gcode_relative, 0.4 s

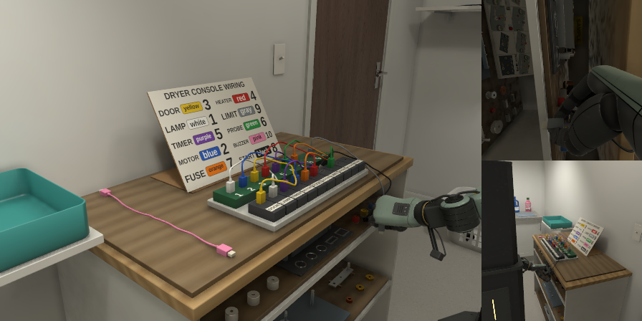R 244 -392 723, -67 -39 -63, 34 -92 21, 2, tips 18 41 148, 23 71 150, 8 53 82, -13 49 73. Base. Camera 1303 -68 1267, -74 -59 -32, -63 78 0

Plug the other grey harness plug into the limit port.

G91 G1 X0.3 Y7.5 Z3.8 A-0.4 B-0.3 C1.0 S0.0
M100 (thumb) 0.1 0.6 -0.5
M100 (index) 0.8 -1.1 -0.8
M100 (middle) 0.0 1.1 -4.3
M100 (ring) 0.0 1.9 -4.7
